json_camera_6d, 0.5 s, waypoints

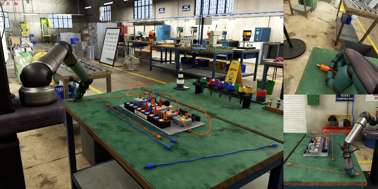R -497 52 1697, -38 92 12, -33 -26 91, 1, tips 18 34 106, 19 56 108, 7 44 74, -10 40 66, -22 39 60. Base. Camera 510, 0 -96 -27
{"arm": {"position": [-0.497, 0.052, 1.697], "rotation": [-0.861, -0.306, -0.406, -0.334, -0.261, 0.906], "gripper": 0.001, "thumb": [0.018, 0.034, 0.106], "index": [0.019, 0.056, 0.108], "middle": [0.007, 0.044, 0.074], "ring": [-0.010, 0.040, 0.066], "little": [-0.022, 0.039, 0.060]}, "base": [0.000, 0.000, 0.000]}

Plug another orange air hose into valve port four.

{"arm": {"position": [-0.497, 0.054, 1.697], "rotation": [-0.861, -0.306, -0.406, -0.335, -0.259, 0.906], "gripper": 0.000, "thumb": [0.018, 0.037, 0.104], "index": [0.020, 0.052, 0.106], "middle": [0.007, 0.044, 0.069], "ring": [-0.010, 0.040, 0.061], "little": [-0.021, 0.039, 0.055]}, "base": [0.000, 0.000, 0.000]}
